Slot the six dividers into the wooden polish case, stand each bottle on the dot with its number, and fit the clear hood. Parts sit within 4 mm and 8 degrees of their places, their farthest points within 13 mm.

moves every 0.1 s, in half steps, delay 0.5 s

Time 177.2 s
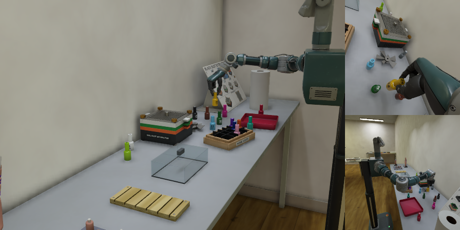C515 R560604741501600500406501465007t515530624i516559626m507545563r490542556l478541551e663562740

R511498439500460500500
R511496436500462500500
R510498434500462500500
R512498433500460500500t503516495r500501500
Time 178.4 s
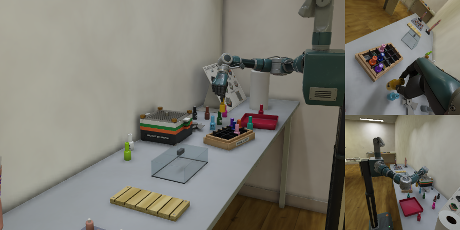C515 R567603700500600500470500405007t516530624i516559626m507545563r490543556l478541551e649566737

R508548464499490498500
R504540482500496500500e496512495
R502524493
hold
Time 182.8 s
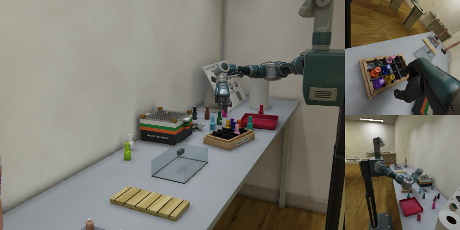C515 R566611686500600499489499401027t515517625i515576625m507543574r490541563l478539557e643570734

R479498551502538499500
R478498547500538500500
R478498547501538502500
R481498547501538502500e509488506
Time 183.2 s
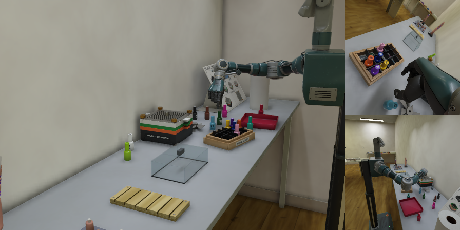C515 R561610699500600499465499406027t515518625i515576625m507543574r490541565l479539559e646570736

R481498547503538500500
R481496545502538499500
R481498545500538500500
R481498547501538502500
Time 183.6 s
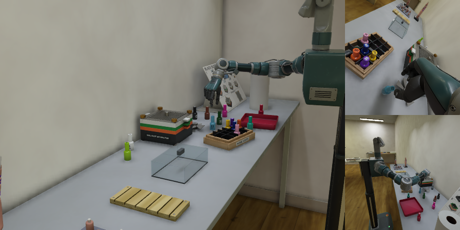C515 R555610711500600499438499422027t515518625i515576625m507543574r490540566l478539560e649568737

R481498547501538502500
R480498546502538499500
R480496546502538499500
R479496549501538502500
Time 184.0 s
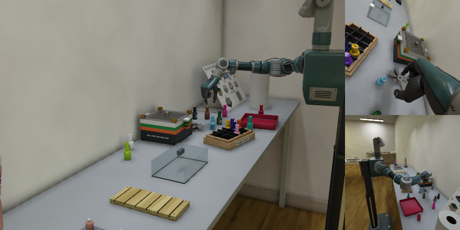C515 R550610722500600500418500442027t515518625i515576625m507543574r490540566l478539560e650566737

R479498549501538502500
R479500551502538499500
R477498553502538499500
R475496557501538502500
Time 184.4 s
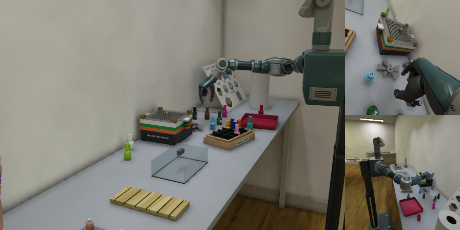C515 R546610731500600500407500464027t515518625i515576625m507543574r490540566l478539560e650566737

R475498559501538502500
R473504566502538499500e456490486
R471512568502534499500
R475530557503526500500
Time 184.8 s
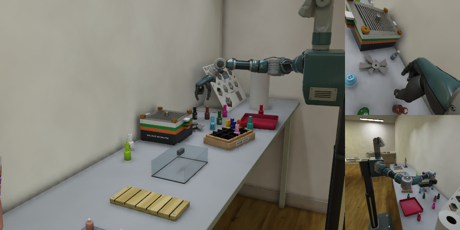C515 R541610742500600500400500492027t515518625i515576625m507543574r490540566l478539560e647565737

R483546541501518502500
R493550523500510500500
R499540508
R502520499503502500500
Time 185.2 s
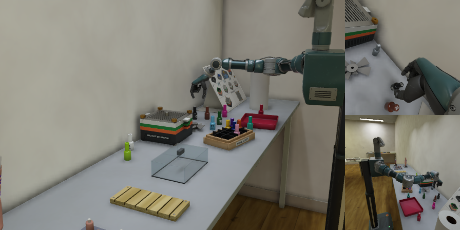C515 R535610756500600499402500520027t515518625i515576625m507543574r490540566l478539560e640564735

R502506496
R502498496
hold
hold
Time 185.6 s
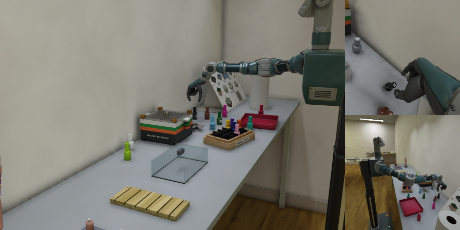C515 R531620766501600499406501534027t515518625i515576625m507543574r490540566l478539560e632567730

hold
hold
R504496495
hold
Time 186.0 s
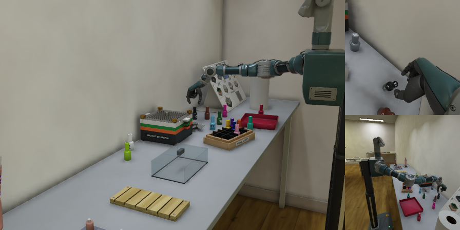C515 R531621767500600500406500534027t515518625i515576625m507543574r490540566l478539560e632568730

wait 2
R502512496t500503500i500498500
R502526493t500505500i500495500
R502534493t500505500
R503532498t500505500i500496500
R503526498t500505500i500496500
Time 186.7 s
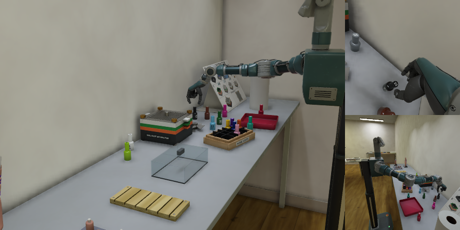C515 R531621766500600500406500534027t515518625i515576625m507543574r490540566l478539560e632567731

R502516496t500505500i500496500
R504508495t500505500i500496500
Rt500505500i500496500
Rt500505500i500496500
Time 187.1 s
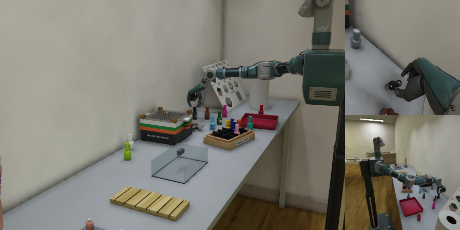C515 R531627766501600500406500534020t515522625i515572625m507543574r490540566l478539560e632570730

Rt500505500i500496500
Rt499505500i500496500
Rt499505500i500495500
Rt500504499i500496499
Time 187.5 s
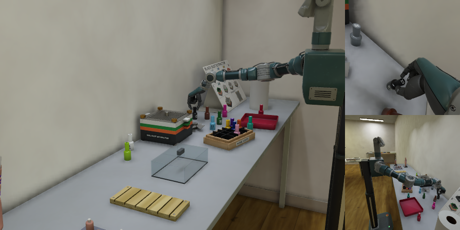C515 R531631766500600500406500534013t515528625i515567625m507543574r490540566l478539560e631572729

R502494496t501509497i501491497m500500497r500500498l500500498
R502480496t502514495i502486495r500500497l501500497
R502458493t502514495m500500497
R506430485498496501500t502515495i502486496m500500497r500500497l501501497
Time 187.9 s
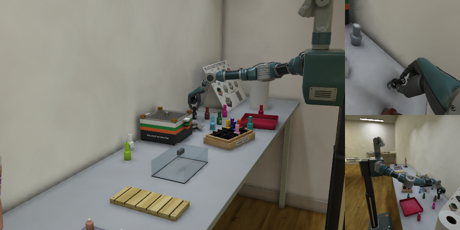C515 R531630766500600500406500534006t515533625i515564626m507543574r490540566l478539560e631572729

R509410473498492501500m500500497r500500497
R517410449500482500500m500500497l500500498e534464522
R522426427500472500500m500500497r500500497l500500498
R526450419500466500500
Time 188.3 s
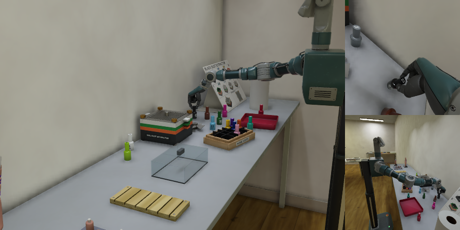C515 R531628766500600500406500535005t515534625i515563625m507543572r490540564l479539558e632571729

R526470419500462500500m500500497r500501497l500501498
R526486425499460498500
R524490429499460498500m500500497r500501498l500501498
R522494433500460500500
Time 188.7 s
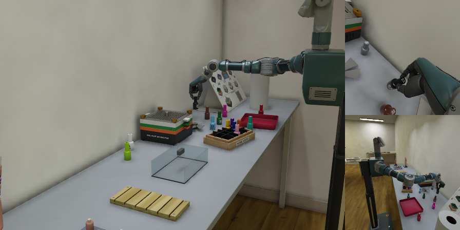C515 R534610757500600500403500523004t515534624i515563625m507544568r490540560l479540555e640563735

R521496436498460501500
R520496437497460500500m499501499r500501499l500501499
R519496440499460498500
R519498440500460500500
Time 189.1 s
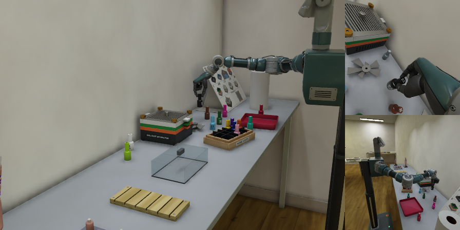C515 R539605743500600500400500498004t515534624i515563625m507544565r490541558l478541553e645563737

R521498441500460500500r499501499
R519496443500462500500e496502498
R519496443500462500500e490502497
R519496443500460500500e488500497
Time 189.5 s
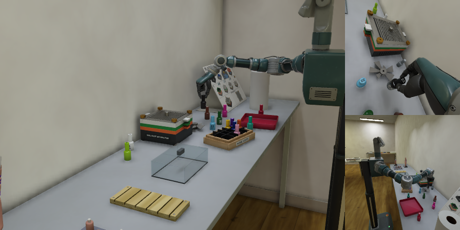C515 R543605730500600500405500469005t515534624i515563625m506544563r490542556l478542551e648564737

R519496443499460498500
R518496441497462500500
R519498440498462501500
R521498441500460500500
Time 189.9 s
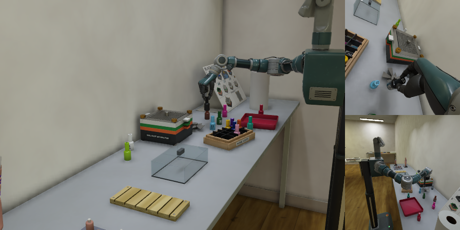C515 R548604717500600501420500441005t515534624i515563625m506545563r490543556l478542551e647565737

R521496439500460500500
R520496437500462500500
R521496436500462500500
R523496432499460498500
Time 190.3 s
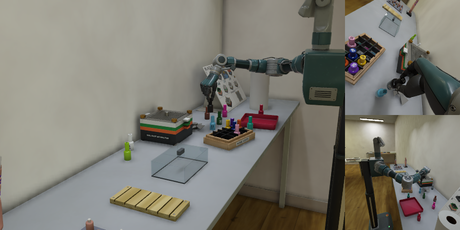C515 R552604705499600500440500420005t515534624i515563625m506545563r489543556l478542551e645566736

R525496428499460498500
R526500422500462500500
R528506418500464500500e471506485
R525524428500470500500e476510485
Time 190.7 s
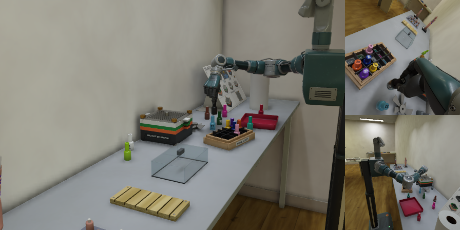C515 R556604692499600500465500406005t515534624i515563625m506545563r489543556l478542551e640568734

R519540443500480500500
R513548465500488500500
R507540482
R502524493
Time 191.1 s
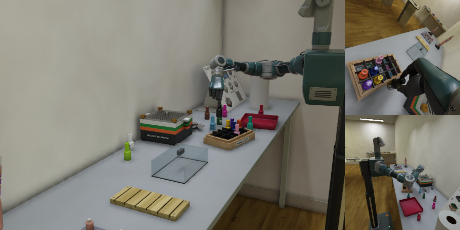C515 R560604679499600500490500400005t515534624i515563625m506545563r489543556l478542551e636569732

R502508496
hold
hold
R500504500499500498500
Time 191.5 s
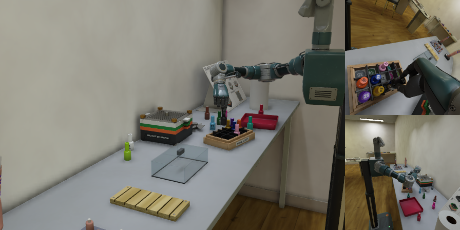C515 R564612669500600500504500400005t515534624i515563625m506545563r489543556l478542551e632573729

R501514504496500498500
R501524504
R501528502
R502532499i503485495
R500532497
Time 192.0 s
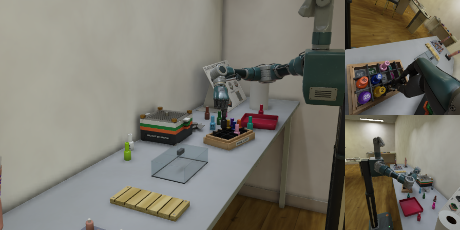C515 R564614668500600500504500400005t515534624i515563625m506545563r489543556l478542551e632574729

R500530497
R502526499
R503520498
R502514496
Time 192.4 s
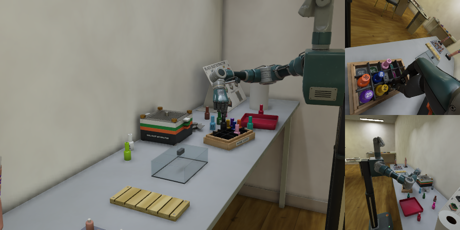C515 R564619670501600498504498400005t515534624i515563625m506545563r489543556l478542551e633577728

R500506497
hold
hold
Rt501507498i500492498
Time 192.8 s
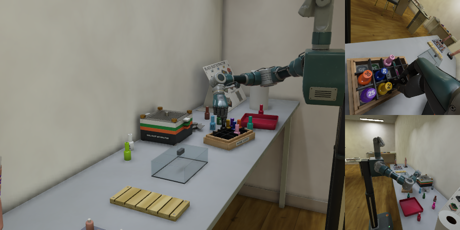C515 R564625670501600498504498400005t515534624i516563625m506545563r489543556l478542551e634579727

R502498499t500499500i500499500
Ri500501500
Rt500499500i500502500
Rt500499500i500502500
R502496496t500497500i500503500
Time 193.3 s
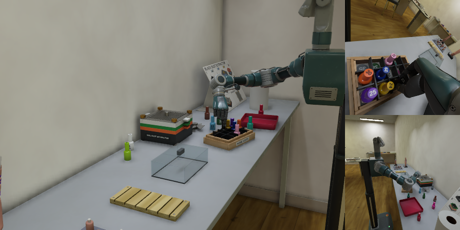C515 R564627670500600498504498400005t515534624i516562625m506545563r489543556l478542551e634580727

R502492496t500490500i500508500m500500503r500500503l501498502
R500484497t500487500i500511500m500500506r500499503l500499503
R500466500i499508500r500498507l501498506
R501446504m500500506r500499504l500499503e497474510
R503442520m500499505l501498504e503470513
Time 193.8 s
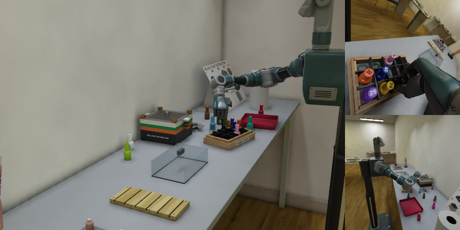C515 R564627670500600498504498400009t515531624i516565626m506545563r489543556l478542551e634580727

R503450540m500499505r500500502l501499503e511474514
R505468569m500500502e519480515
R505484589m500500501r500500502e525484516
R507494601m500500501r500500502l500500501e524488515
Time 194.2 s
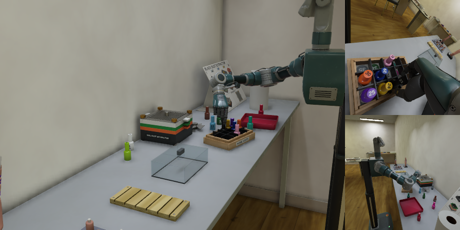C515 R564621670500600498504498400026t515519625i515575626m506544569r490541561l478540555e634577728

R505496602e520486513
R505496602503500500500
R506496604r500499501
R508496602
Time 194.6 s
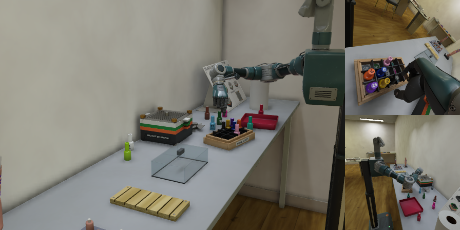C515 R564613681500600498504498400027t515518624i515576626m506544573r490541564l479539558e638572732

R507496601503500500500
R505500599
R505506592
R505520569e478492494
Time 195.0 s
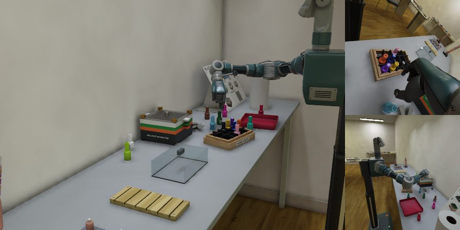C515 R565612704500600498504498400027t515518624i515576626m506543574r490541565l478539559e641569734

R504534548
R504540525
R503536508503500500500
R502520499
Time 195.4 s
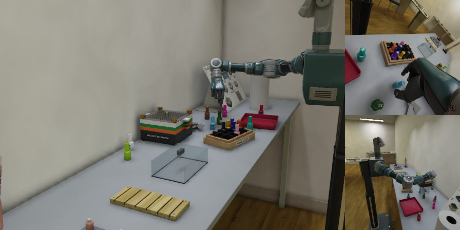C515 R566612726500600499504499400027t515518624i515576626m506543574r490540566l478539559e640568734

hold
R502500496
hold
hold
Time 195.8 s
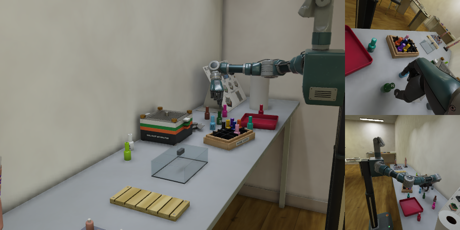C515 R566618736500600499504499400027t515518624i515576626m506543574r490540566l478539559e638568733

hold
R503512498t500505500i500494500
R504528499
R503536498t500505500i500494500
R503532498t500505500i500493500
R502526496t500504500i500493500
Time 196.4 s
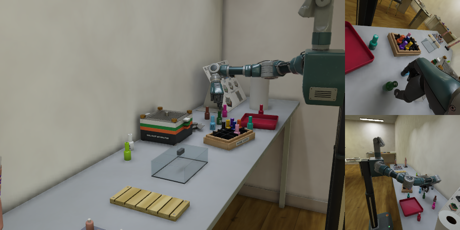C515 R566621736500600500504500400027t515518624i515576626m506543574r490540566l478539559e638569733

R502518496t500504500i500493500
R502508496t500505500i500493500
Rt500505500i501493500
Rt500505500i501493500
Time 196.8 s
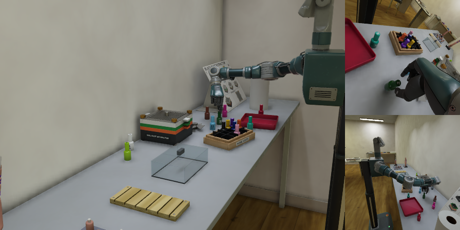C515 R567627736500600500504500400019t515523625i515570626m506543574r490540566l478539559e637572732

Rt500501499i501496499
Rt500507498i501492497m500500499r500501499
Rt501513496i502487495m500500497r500500497l501501498
Rt502517495i502486494
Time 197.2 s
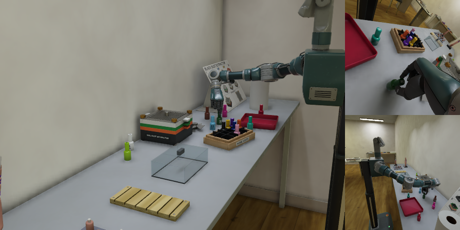C515 R567631736500600500504500400011t515527625i515563626m506543574r490540566l478539559e637573731

R502496496i502487495m500500497r500500497l501501497
R502478496i502486495m500500497r500500497
R504458495m500500497l501500498
R510432487m500500497r500500497l500500498
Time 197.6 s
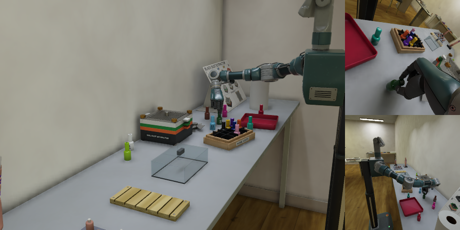C515 R567631736500600500504500400008t515528624i516558626m506543574r490540565l478539559e637573731

R520414477e530468520
R539414455t502515496m500500497r500501497l500500498e552470525
R553426434e565476526
R558446418m500500497r500501498l500501498
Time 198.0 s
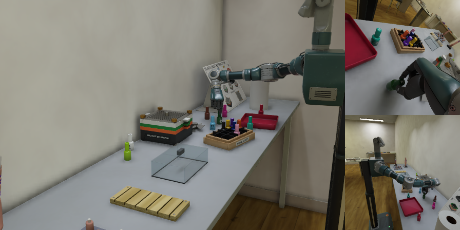C515 R567628736500600500504500400006t515530624i516558626m506544570r490540562l479540556e638571732

R556462409
R552476400499500498500m500500497r500501498l500501498
R544480393
R535484388
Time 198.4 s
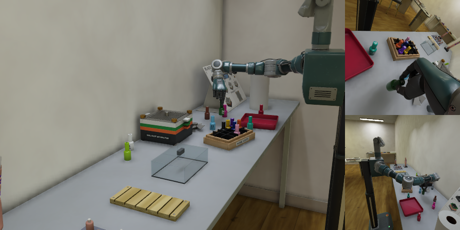C515 R571613731500600500504500400007t515530624i516558626m506544568r490540559l479540554e645567736

R525486385m500501499r500502499l500501499
R514488383e486502498
R504492384e468506494
R494504384e451514489
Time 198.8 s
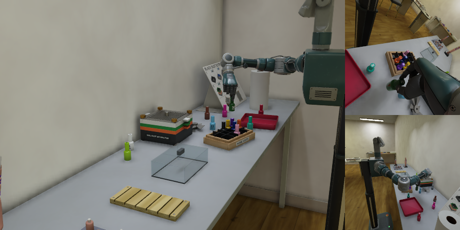C515 R584604711500600501504501400007t515530624i516558626m506544564r490541557l478541552e660564740

R488518389
R485536408
R486550433
R492552460
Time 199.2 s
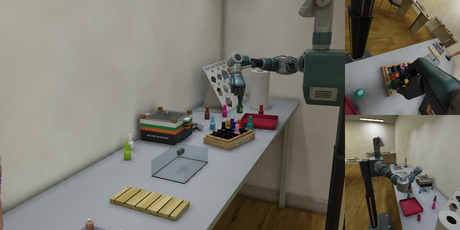C515 R589601687500600501504501400007t515530624i516559626m506545563r490543555l478542550e658564739

R498542481
R501524494
hold
R500498497
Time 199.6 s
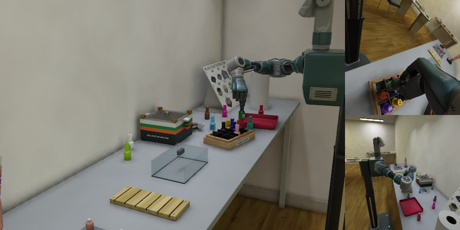C515 R586607666500600500504500400007t515530624i516559626m506545563r490543555l478542550e647570736

hold
R500500497
R500506497
R502514496
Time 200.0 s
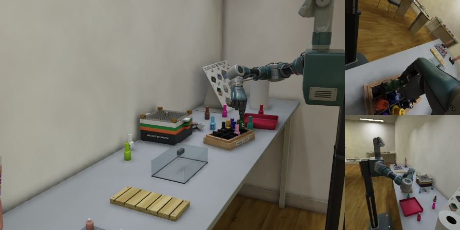C515 R585614662500600500504500400007t515530624i516559626m506545563r490543555l478542550e646573735

R502522496
R500528497497500500500
R502530499
R503532498
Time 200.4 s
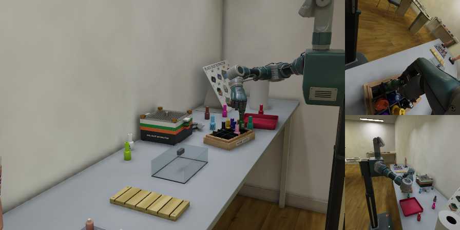C515 R585614662500600500504500400007t515530624i516559626m506545563r490543555l478542550e646573735

R503530498
R500524497
R500518497
R500514497
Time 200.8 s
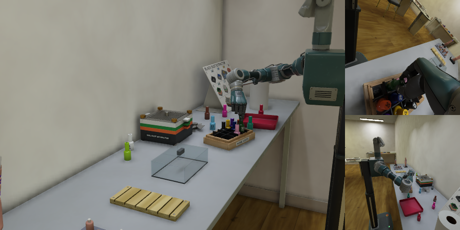C515 R585620662500600498504498400007t515530624i516559626m506545563r490543555l478542550e647576734

hold
hold
hold
hold
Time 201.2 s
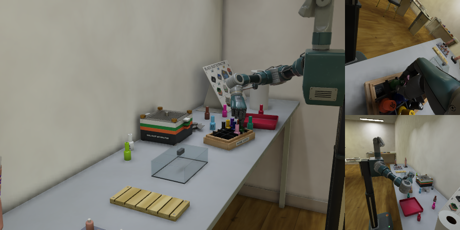C515 R585626662500600498504498400007t515530624i516559626m506545563r490543555l478542550e648578733

hold
R502502499
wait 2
R502500499t502511497i502489496
Rt501504499i501496499
Rt500499500i500501500
R500498497t500499500i500501500
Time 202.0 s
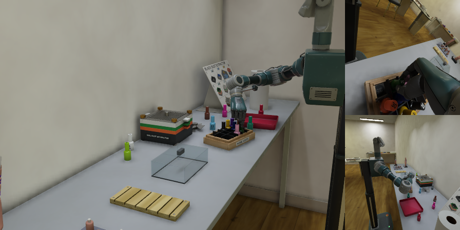C515 R585627662500600498504498400007t515530624i516559626m506545563r490543555l478542550e648578733

Rt500498500i500502500
Rt500498500i499502500
R502494496t500494500i499507500m500500502r500499501l500499501
R502484496t500490500i499513499r500499502l501497503
R500464500t500490500i500513499m500499507r500498506l500499504e496480505
R496446505t500494500m500499504r500499504l501499506e493472508
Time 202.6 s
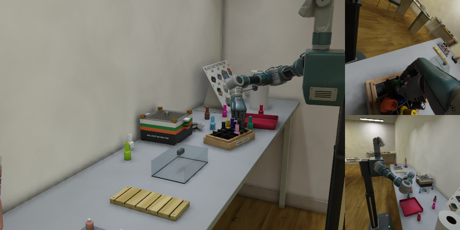C515 R585626663500600498504498400010t515528624i516561626m506545563r490543555l478542550e648578733

R487446520t500498500i500504500m500499508r500498507l501499505
R475458537l500500503
R462474559t500501500m500500505r500499504l500500502
R451488578l500500502
